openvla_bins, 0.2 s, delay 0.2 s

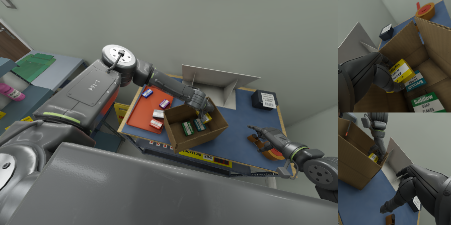R 351 105 475, -6 27 96, -22 -94 25, 61, tips 12 -11 103, 13 89 103, 5 37 62, -8 34 55, -18 33 50. L 190 15 630, -3 52 85, -91 35 -24, 28, tips 13 -11 105, 13 -67 105, 5 -38 53, -9 -36 47, -19 -35 42. Base. Head 12 60. Camera 1559, 0 -50 -87

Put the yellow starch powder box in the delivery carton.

128 128 128 128 128 128 194 128 128 128 128 128 128 128 128 128 128 128 128 128 128 128 128 136 142 128 128 128 42 128 128 128 128 128 128 128 128 128 128 128 128 128 128 128 128 128 128 128 128
